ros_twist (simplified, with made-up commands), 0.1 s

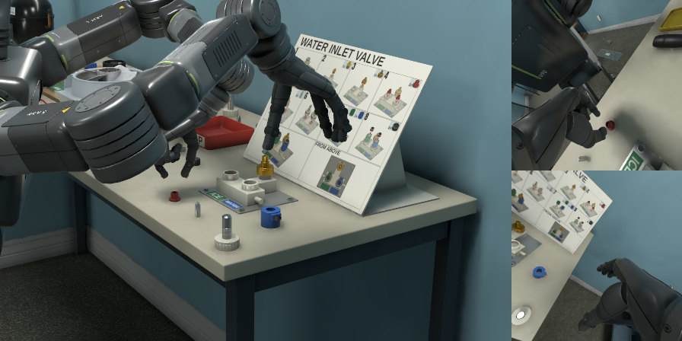R 532 -205 202, 0 0 -100, 92 38 0, 96, tips 15 -12 123, 21 106 124, 4 106 125, -13 107 122, -28 104 102. L 351 87 58, -1 0 -100, 100 0 -1, 13, tips 16 -26 124, 16 -64 124, 6 -43 73, -10 -40 65, -21 -39 59. Camera 261 -1452 564, 15 94 -31, 99 -16 1

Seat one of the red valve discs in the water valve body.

right_twist: {linear: {x: 0.000, y: 0.000, z: 0.000}, angular: {x: 0.00, y: 0.00, z: 0.00}}
right_gripper: {position: 0.096}
right_thumb: {thumb_x: 0.000, thumb_y: 0.000, thumb_z: 0.000}
right_index: {index_x: 0.000, index_y: 0.000, index_z: 0.000}
right_middle: {middle_x: 0.000, middle_y: 0.000, middle_z: 0.000}
right_ring: {ring_x: 0.000, ring_y: 0.000, ring_z: 0.000}
right_little: {little_x: 0.000, little_y: 0.000, little_z: 0.000}
left_twist: {linear: {x: 0.000, y: 0.000, z: 0.000}, angular: {x: 0.00, y: 0.00, z: 0.00}}
left_gripper: {position: 0.016}
left_thumb: {thumb_x: 0.000, thumb_y: -0.015, thumb_z: 0.000}
left_index: {index_x: 0.000, index_y: 0.000, index_z: 0.000}
left_middle: {middle_x: 0.000, middle_y: 0.000, middle_z: 0.000}
left_ring: {ring_x: 0.000, ring_y: 0.000, ring_z: 0.000}
left_little: {little_x: 0.000, little_y: 0.000, little_z: 0.000}
